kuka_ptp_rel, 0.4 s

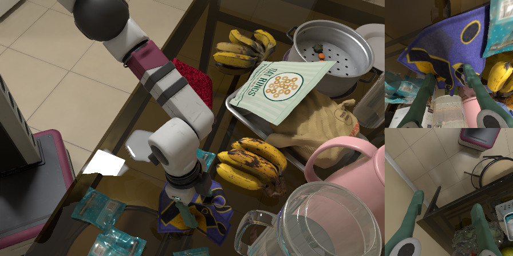R joints 52 6 61 11 -110 13, 562 -212 980, 0 0 -100, 0 100 0, 100. L joints 28 34 30 -152 47 -159, 485 456 776, 25 23 -94, -66 75 0, 60. Torso joints 854. Camera 693 277 1459, -48 30 -83, 40 91 10

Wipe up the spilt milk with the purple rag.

R: PTP_REL {A1 0.52, A2 -0.13, A3 -1.19, A4 -0.11, A5 0.58, A6 0.00}
L: PTP_REL {A1 4.25, A2 -0.87, A3 -11.49, A4 2.13, A5 -6.53, A6 -4.84}
